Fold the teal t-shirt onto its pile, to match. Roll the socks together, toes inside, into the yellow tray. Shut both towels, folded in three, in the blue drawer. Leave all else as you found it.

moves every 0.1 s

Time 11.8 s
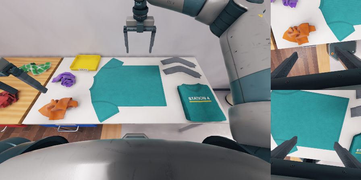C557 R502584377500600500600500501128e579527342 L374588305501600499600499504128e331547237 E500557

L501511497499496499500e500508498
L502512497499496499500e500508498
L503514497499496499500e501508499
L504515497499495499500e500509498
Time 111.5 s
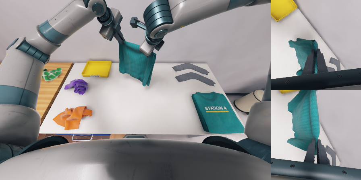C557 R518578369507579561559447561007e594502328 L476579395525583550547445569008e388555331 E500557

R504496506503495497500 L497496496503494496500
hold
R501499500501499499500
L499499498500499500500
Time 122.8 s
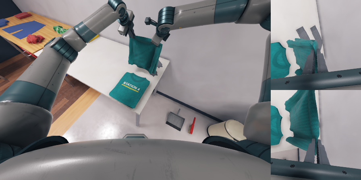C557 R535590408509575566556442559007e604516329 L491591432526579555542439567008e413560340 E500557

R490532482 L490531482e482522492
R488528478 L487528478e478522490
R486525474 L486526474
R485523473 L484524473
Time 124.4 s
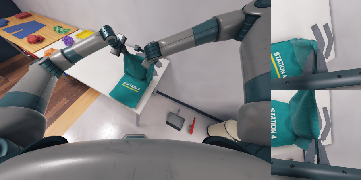C557 R522610386509575566556442559007e594528336 L479611410527579555542439567008e391576328 E500557

hold
hold
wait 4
R498502494 L498502494
R495506489 L495505489
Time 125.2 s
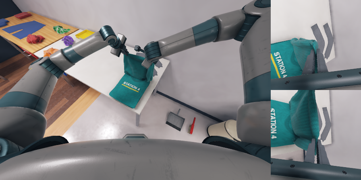C557 R522611386509575566556442559007e594528336 L479611410527579555542439567008e391576328 E500557

R490511482 L490510482
R487514476 L487514476
R485517473500500499500 L485517473
R485518471 L484519472
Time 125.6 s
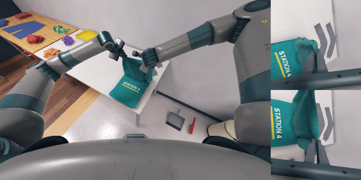C557 R519615379509575566555441559007e590531339 L476616404527579556542439567008e385579324 E500557

R485520471 L484519472
R485520472 L485520472e479510482
R485521472 L485520472
R485521472 L485521472500500500500
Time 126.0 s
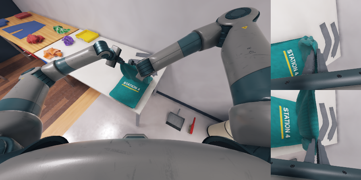C557 R514622371510575566555441559007e583537341 L471623395527579556542438567008e378583318 E500557

R485522472 L485521472
R486521473 L486522473
R486522473 L486522474
R487523474 L487523474
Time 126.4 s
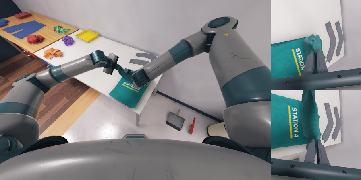C557 R509629362510575566555441559007e575544344 L466630387527578556542438567008e372587311 E500557

R487524474 L486523474
R487524475 L487524475
R487524475 L487524475e485508480
R487524476 L488525476
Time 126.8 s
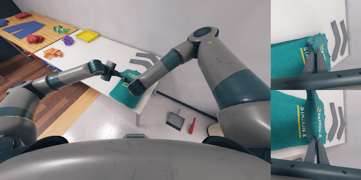C557 R504637354510575566555441559007e567552344 L461638379527578556542438567008e367591304 E500557

R490521480 L489521479
R492517484 L492517484
R496510490 L496510490
R499505494
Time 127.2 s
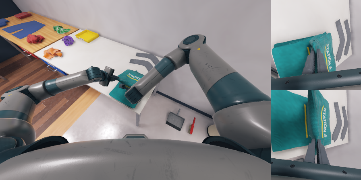C557 R501643349510575566555441559007e561559344 L458645373527579556542438567008e364593299 E500557

hold
R501500498
hold
hold
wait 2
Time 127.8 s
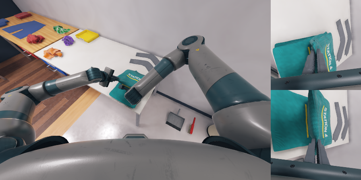C557 R501644348510575566555441559007e560559344 L458645373527579556542438567008e364593298 E500557

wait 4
R499502496 L499501496
R498505493 L497505493
R495510488 L494510488
R493514485 L492513484
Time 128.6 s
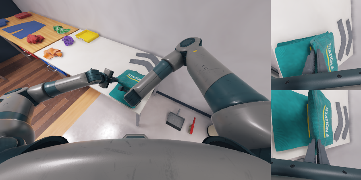C557 R500646346510575566555441559007e559561344 L457647371527579556542438567008e363594297 E500557

R491517482 L491515482
R491517482 L491517481
R491518481 L491517482
R492518482 L492518482
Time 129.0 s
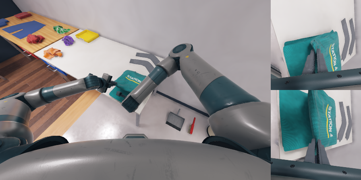C557 R497652341510575566555441559007e553568343 L454653365527579556542438567008e360596291 E500557

R491519481499500501500e481515495 L492518483
R491518482e477508496 L491518482
R491518482e477507496 L491518482
R492519483 L491518482
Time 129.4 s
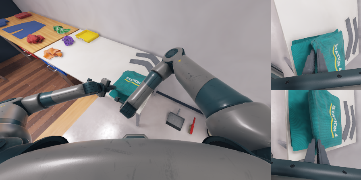C557 R494659335509575565556442559007e546572341 L451659360527579556542438567008e357598285 E500557

R492519483 L492519483e493502486
R492519483 L492519483
R492519482 L491519483
R492519484 L492519483
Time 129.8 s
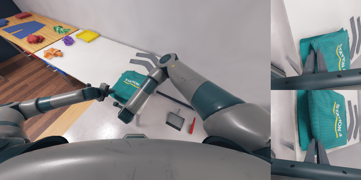C557 R491665330509575565556442559007e541578339 L448666354527578556542438567008e355599280 E500557

R493517486 L493516486
R495513489 L495513489
R498508492 L497508493
hold
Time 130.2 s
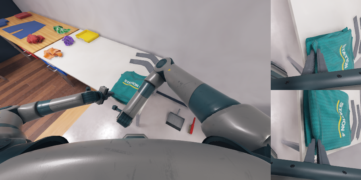C557 R489670327509575565556442559007e537583337 L446670352527578556542438567008e354600277 E500557

hold
L500500498
hold
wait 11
R500499499500500500519 L500499499499500500518
